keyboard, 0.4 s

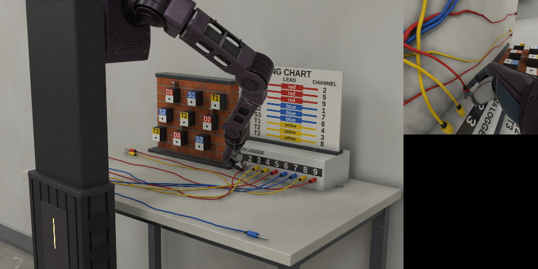R 133 524 1864, 60 73 34, -73 31 61, 2, tips 13 28 104, 14 48 106, 6 37 53, -8 34 48, -18 34 43. Base. Camera 561, 0 22 98, 100 0 0

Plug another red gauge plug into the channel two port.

> d4 r1 w5 x2 middle 0 0 -1 ring -1 1 -1 little 0 2 -2
